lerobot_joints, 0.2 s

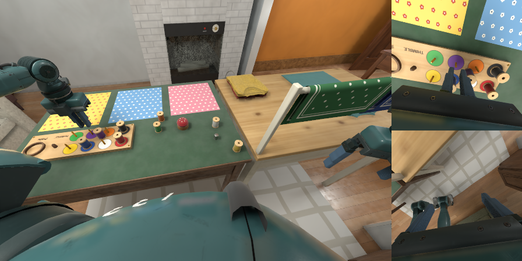R joints -28 119 22 121 109 -70 40, 369 -326 917, 0 0 -100, 0 -100 0, 110. L joints 73 91 -78 97 90 -86 30, 361 529 859, -1 0 -100, 42 -91 0, 15. Torso joints 315. Base. Head 15 48. Camera 105 20 1241, 65 17 -74, 26 -97 0
{"right_j1.pos": -27.8, "right_j2.pos": 119.3, "right_j3.pos": 22.2, "right_j4.pos": 121.0, "right_j5.pos": 108.6, "right_j6.pos": -69.9, "right_j7.pos": 40.3, "right_grip.pos": 100, "left_j1.pos": 73.2, "left_j2.pos": 91.5, "left_j3.pos": -77.8, "left_j4.pos": 97.0, "left_j5.pos": 90.2, "left_j6.pos": -85.7, "left_j7.pos": 30.3, "left_grip.pos": 13, "t1.pos": 315.4, "forward.pos": 0.0, "left.pos": 0.0, "turn_left.pos": 0.0, "pan.pos": 15.0, "tilt.pos": 48.0}

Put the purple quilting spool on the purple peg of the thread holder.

{"right_j1.pos": -27.8, "right_j2.pos": 119.3, "right_j3.pos": 22.2, "right_j4.pos": 121.0, "right_j5.pos": 108.6, "right_j6.pos": -69.9, "right_j7.pos": 40.3, "right_grip.pos": 100, "left_j1.pos": 73.2, "left_j2.pos": 91.5, "left_j3.pos": -77.7, "left_j4.pos": 97.6, "left_j5.pos": 90.1, "left_j6.pos": -85.8, "left_j7.pos": 31.0, "left_grip.pos": 28, "t1.pos": 315.4, "forward.pos": 0.0, "left.pos": 0.0, "turn_left.pos": 0.0, "pan.pos": 15.0, "tilt.pos": 48.0}
